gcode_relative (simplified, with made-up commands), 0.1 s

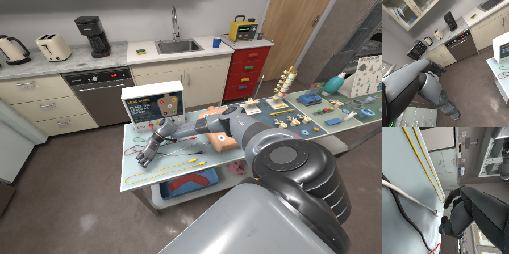R 545 -43 31, 36 63 -69, -76 62 17, 10, tips 17 28 108, 26 65 109, 6 44 75, -13 41 67. L 522 295 598, 0 0 -100, -100 0 0, 96, tips 17 13 122, 29 -106 123, 6 -107 125, -18 -107 121. Base. Head -36 47. Camera 115 -46 661, 55 -40 -74, -59 -81 0

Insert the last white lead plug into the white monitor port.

T1 G91 G1 X0.0 Y0.0 Z-0.6 A0.0 B0.0 C0.0 S10.3
